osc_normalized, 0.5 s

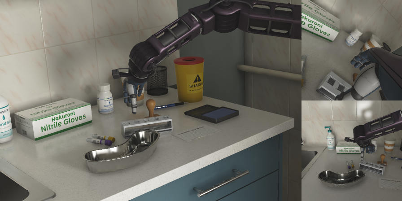R 653 -192 97, 9 -8 -99, 35 -93 11, 70, tips 13 -2 105, 17 81 105, 4 81 106, -11 81 102, -24 82 89. Camera 438 1206 534, 11 -95 -29, -99 -9 -6

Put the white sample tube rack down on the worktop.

[-0.347, 0.019, 0.242, -0.017, -0.283, 0.006, -0.76, 0.000, 0.000, 0.000, 0.000, 0.000, 0.000, 0.000, 0.000, 0.000, 0.000, 0.000, 0.000, 0.000, 0.000, 0.000]
